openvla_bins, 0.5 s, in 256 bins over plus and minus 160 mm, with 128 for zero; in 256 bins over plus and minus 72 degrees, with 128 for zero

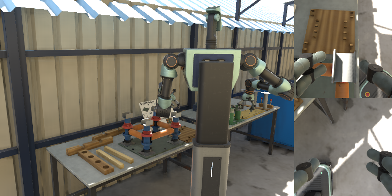R 782 90 1947, 0 87 50, 100 1 -3, 73, tips 0 -46 145, 12 45 147, -12 45 147. L 234 71 2012, 43 70 57, 66 18 -73, 51, tips 0 34 145, 12 -34 146, -12 -33 146. Base. Camera 827, 1 -98 -22

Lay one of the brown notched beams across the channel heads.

130 128 127 128 128 128 148 128 128 128 128 128 128 128 128 128 129 128 127 128 128 128 109 128 128 128 128 128 128 128 128 128 132 140 129
